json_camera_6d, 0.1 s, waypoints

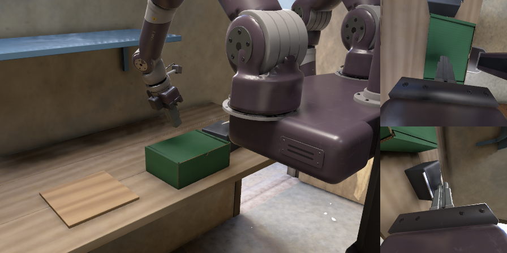R 178 -27 1201, -72 7 69, -24 -96 -15, 0. L -42 -14 1084, 33 76 56, 66 23 -71, 0. Base. Camera 538, 0 -93 -36
{"right": {"position": [0.178, -0.027, 1.201], "rotation": [-0.648, 0.271, -0.712, -0.238, -0.960, -0.148], "gripper": 0.000}, "left": {"position": [-0.042, -0.014, 1.084], "rotation": [0.671, -0.605, 0.429, 0.663, 0.232, -0.711], "gripper": 0.000}, "base": [0.000, 0.000, 0.000]}

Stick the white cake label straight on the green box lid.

{"right": {"position": [0.113, -0.015, 1.147], "rotation": [-0.642, 0.273, -0.717, -0.244, -0.959, -0.146], "gripper": 0.000}, "left": {"position": [-0.043, -0.014, 1.084], "rotation": [0.671, -0.602, 0.432, 0.666, 0.234, -0.709], "gripper": 0.000}, "base": [0.000, 0.000, 0.000]}
